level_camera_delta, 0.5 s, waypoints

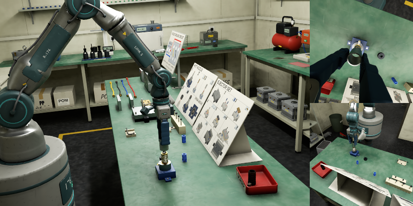R -5 533 1215, -1 100 0, -17 0 98, 34. Base. Camera 684, -2 30 95, 100 7 0

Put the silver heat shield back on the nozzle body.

R499512500500500500488 B500500500
